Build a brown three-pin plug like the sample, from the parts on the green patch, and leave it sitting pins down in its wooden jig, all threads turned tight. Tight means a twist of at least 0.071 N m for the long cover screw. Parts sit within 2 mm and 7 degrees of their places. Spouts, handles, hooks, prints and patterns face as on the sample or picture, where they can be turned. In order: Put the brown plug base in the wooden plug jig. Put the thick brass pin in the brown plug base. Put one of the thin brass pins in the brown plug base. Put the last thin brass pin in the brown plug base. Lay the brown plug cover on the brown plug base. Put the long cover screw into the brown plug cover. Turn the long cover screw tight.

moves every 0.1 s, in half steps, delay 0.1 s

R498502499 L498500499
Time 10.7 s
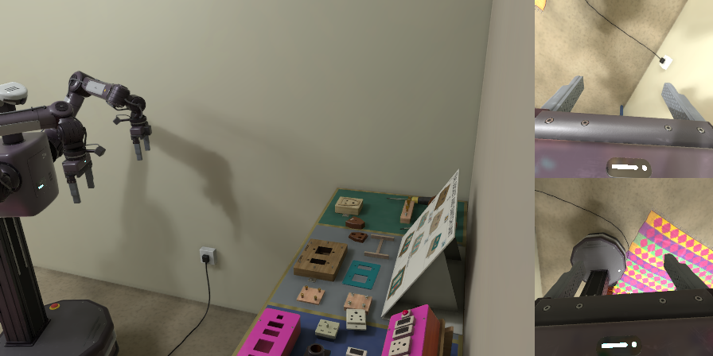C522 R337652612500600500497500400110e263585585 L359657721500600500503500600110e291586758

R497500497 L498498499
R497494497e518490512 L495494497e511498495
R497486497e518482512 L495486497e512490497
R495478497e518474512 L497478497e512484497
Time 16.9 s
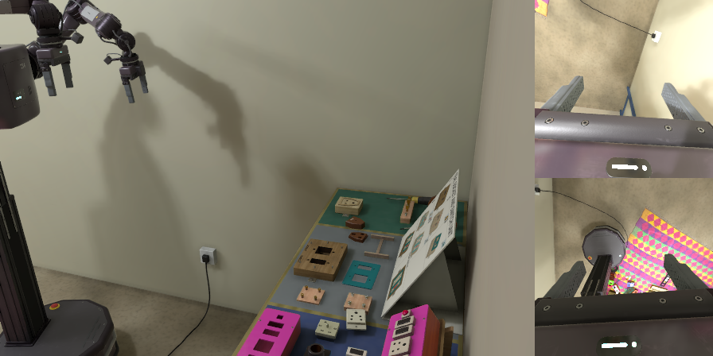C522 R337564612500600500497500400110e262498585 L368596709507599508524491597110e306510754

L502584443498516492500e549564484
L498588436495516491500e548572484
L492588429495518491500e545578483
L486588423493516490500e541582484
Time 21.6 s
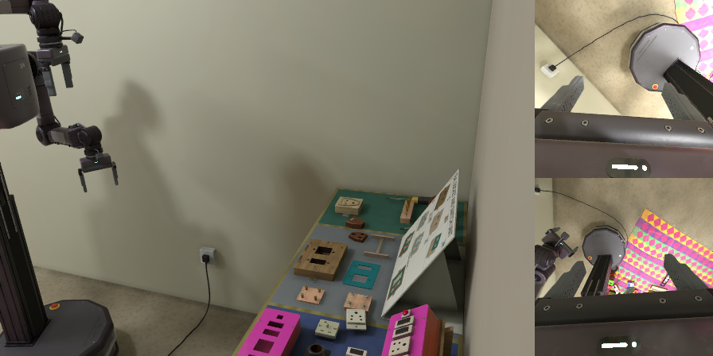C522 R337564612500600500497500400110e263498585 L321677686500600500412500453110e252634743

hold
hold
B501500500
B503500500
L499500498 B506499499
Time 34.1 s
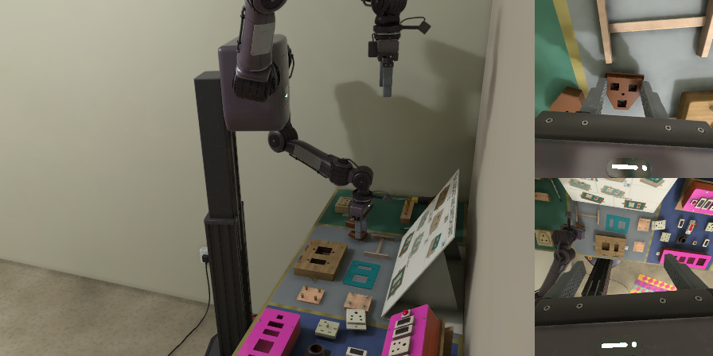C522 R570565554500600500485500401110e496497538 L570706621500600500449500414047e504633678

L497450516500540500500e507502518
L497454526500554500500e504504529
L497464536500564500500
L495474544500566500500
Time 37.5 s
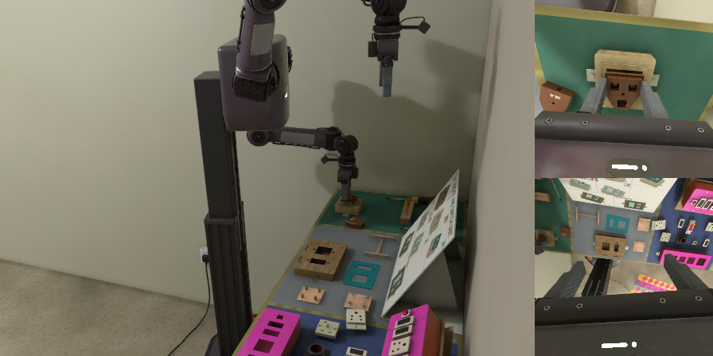C522 R570564554500600500485500401110e496497538 L566699681500600500537500593047e482631698

L498512502e504502511
L498508502
hold
hold
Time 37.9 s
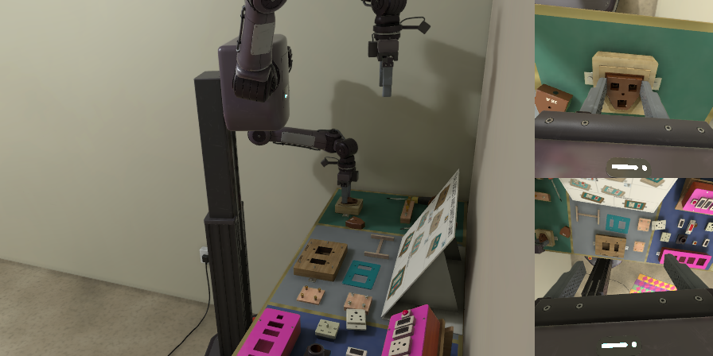C522 R570564554500600500485500401110e496497538 L566702681500600500537500593047e483631700

hold
L498500500
L498502500
L498502500
hold
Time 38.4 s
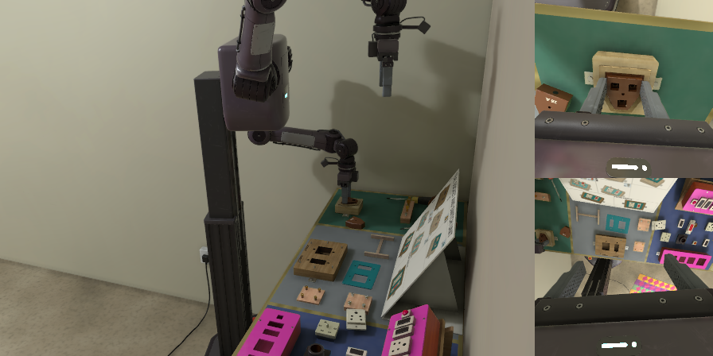C522 R570564554500600500485500401110e496497538 L566702681500600500537500593047e483631701

hold
L498502500500500500510
hold
hold
hold
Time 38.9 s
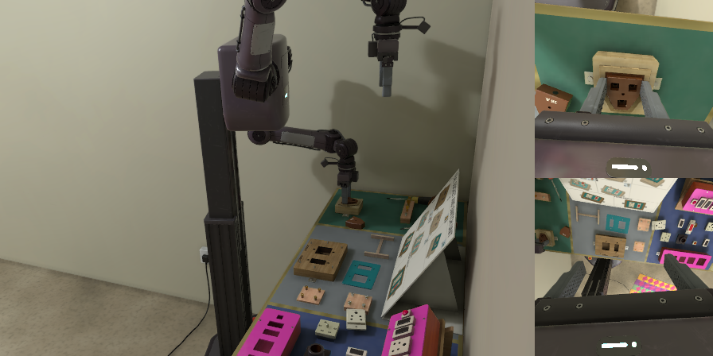C522 R570564554500600500485500401110e496497538 L566702681500600500537500593050e483631701

L498494502
L498478502500496500500
L506464499500488500500
L530456494500466500500
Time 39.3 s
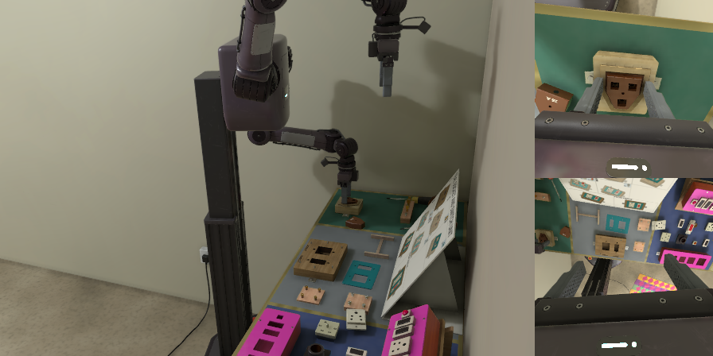C522 R570564554500600500485500401110e496497538 L566700681500600500536500593057e482631699

L553460488500446500467
L573476484500440500500
L581490481500440500500
L583496484500438500500
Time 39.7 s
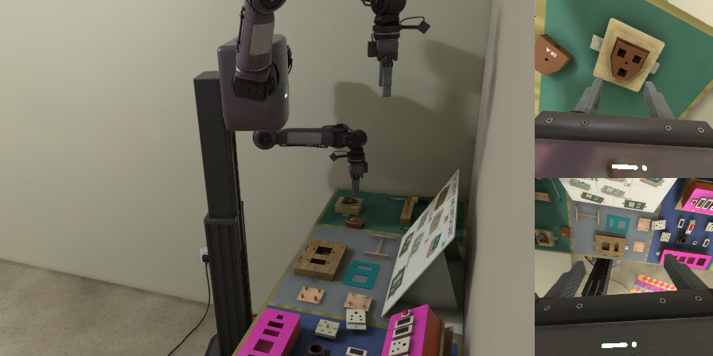C522 R570564554500600500485500401110e496497538 L577693678500600500501500600051e490633691

L580498485500438500500
L580498485500438498500
L581498483500438498500
L581498481500440498500
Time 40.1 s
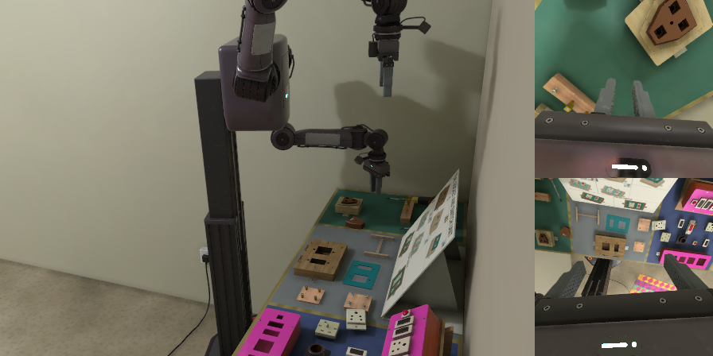C522 R570564554500600500485500401110e496497538 L596693674500600500455500589024e507634690

L581498481500440498500
L581500483500440498500
L574502484500444500500
L557506489500456500500
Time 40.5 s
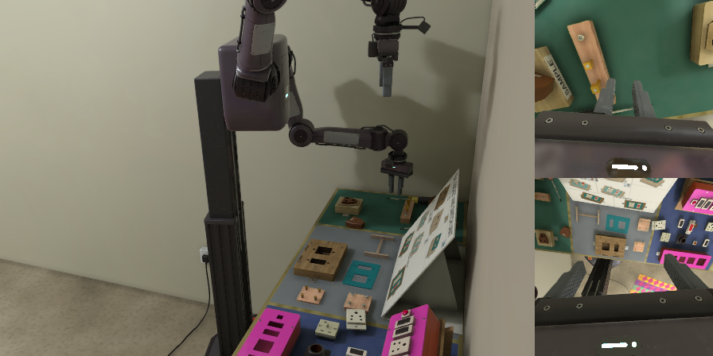C522 R570564554500600500485500401110e496497538 L614693670500600501419499559024e525630687

L536510493500470498500
L513510496498486498500
L500506500498496498500
hold
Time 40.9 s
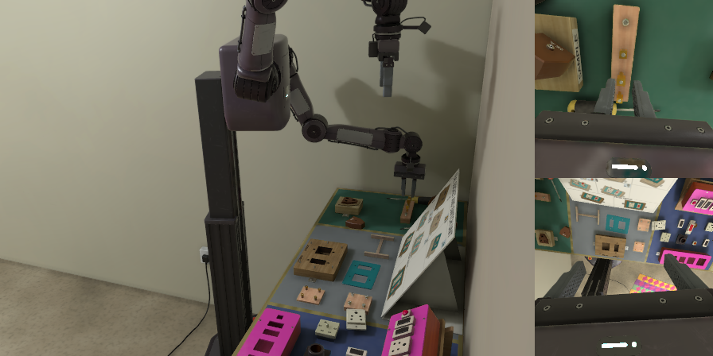C522 R570565554500600500485500401110e495497538 L623695668499600500407499537024e535626684

hold
hold
L504510501
L506518501
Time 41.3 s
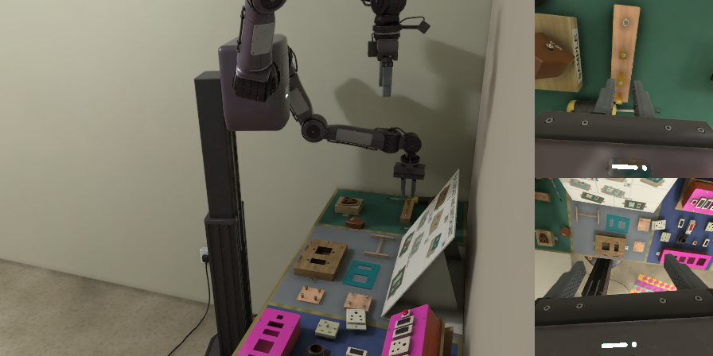C522 R570564554500600500485500401110e496497538 L623695668500600500407500537024e535626684

L504518501500502500500
L500516502
L498508502
hold
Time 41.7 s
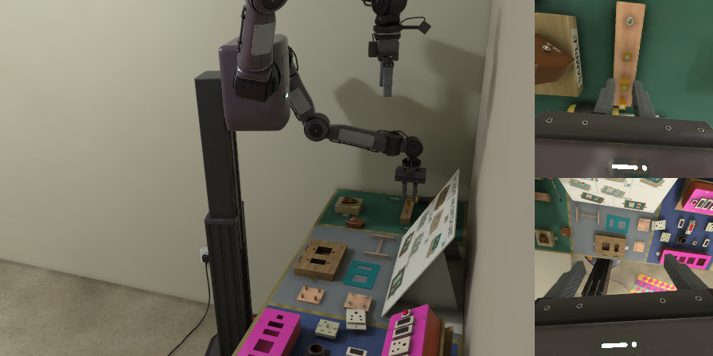C522 R570565554500600500485500401110e496497538 L625700668500600500407500537024e537625684

hold
L498498502500500500484
hold
hold
hold
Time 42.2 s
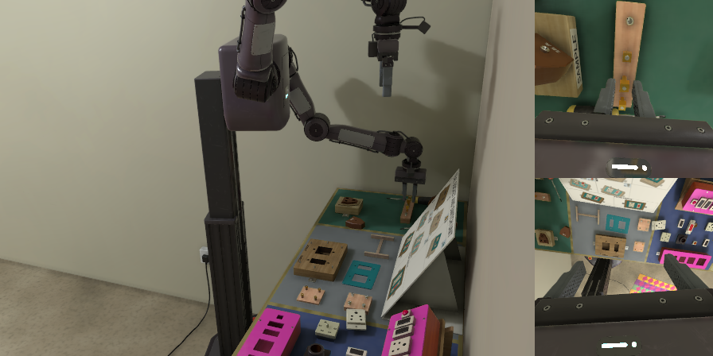C522 R570564554500600500485500401110e496497538 L625700668500600500407500538024e537625684

hold
hold
L498490502
L498476502
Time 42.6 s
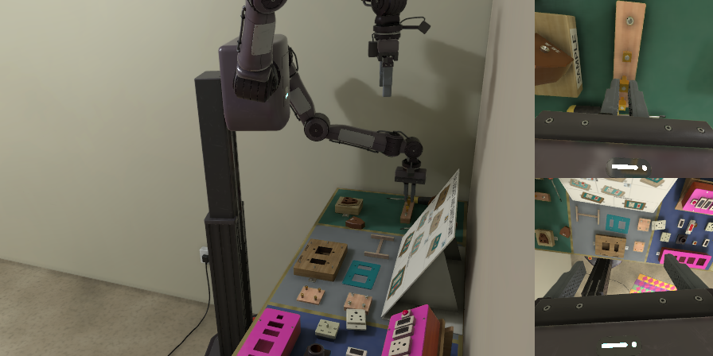C522 R570564554500600500485500401110e496497538 L625700668500600500407500537012e537625684

L491458502
L478440506
L453442511
L424462515
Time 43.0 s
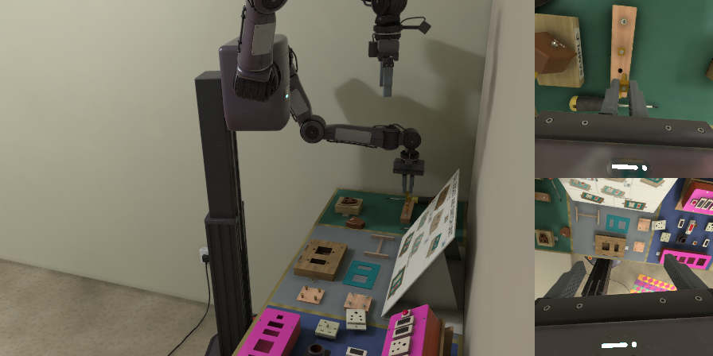C522 R570565554500600500485500401110e496497538 L622689669500600500407500537012e533627685

L402482519
L396494520
L398500521
L398502521
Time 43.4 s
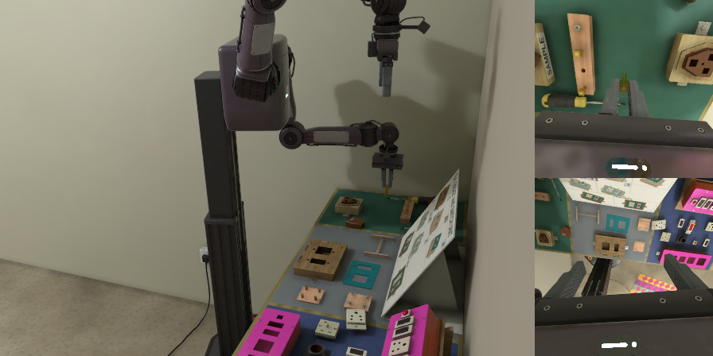C522 R570564554500600500485500401110e496497538 L601686673501600500407501538012e514633689

L400502521
L402502519
L415506518
L436510514
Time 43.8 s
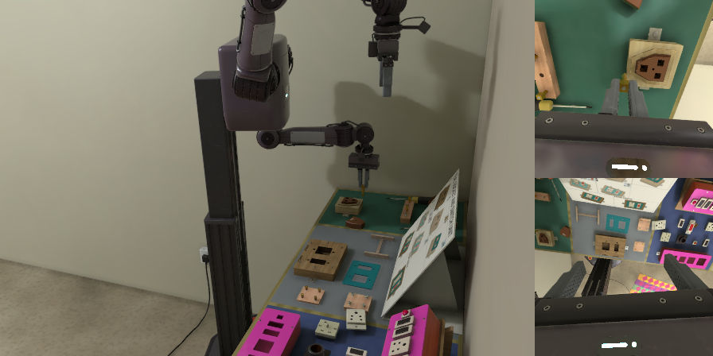C522 R570564554500600500485500401110e496497538 L579686677500600500407500538012e492633694

L462512509
L485512503
L498508502
hold
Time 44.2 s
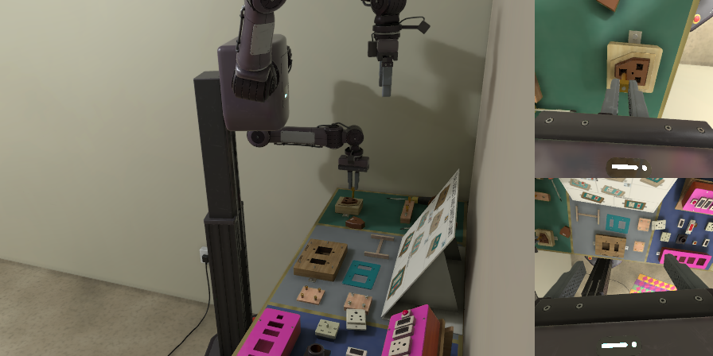C522 R570564554500600500485500401110e496497538 L572689678500600500407500538012e483632695

hold
hold
hold
hold
